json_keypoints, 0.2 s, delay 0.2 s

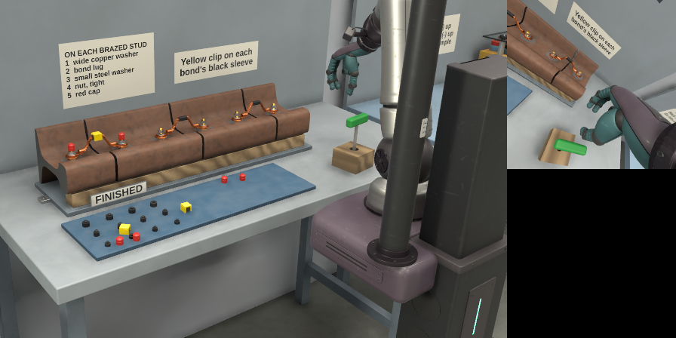R 484 -245 1012, 0 0 -100, 100 0 0, 40, tips 15 20 125, 23 75 126, 6 73 125, -10 40 66, -21 39 59. Base. Camera -711 1003 1539, 71 -57 -41, -61 -79 4
{"arm": {"points": [483.4, -245.4, 1131.6, 453.7, -245.1, 1011.6, 513.4, -245.3, 1011.6], "thumb": [15.4, 19.5, 124.8], "index": [23.5, 75.2, 125.7], "middle": [5.8, 73.5, 125.2], "ring": [-9.5, 40.1, 65.7], "little": [-21.5, 38.6, 59.3]}, "base": [0.0, 0.0, 0.000]}

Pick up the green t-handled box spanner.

{"arm": {"points": [431.9, -261.2, 1106.8, 403.8, -264.8, 986.8, 460.4, -257.0, 986.8], "thumb": [15.4, 20.5, 124.8], "index": [23.5, 73.2, 125.7], "middle": [6.8, 72.5, 125.2], "ring": [-10.5, 40.1, 65.7], "little": [-21.5, 38.8, 60.0]}, "base": [-0.2, 0.0, 0.000]}
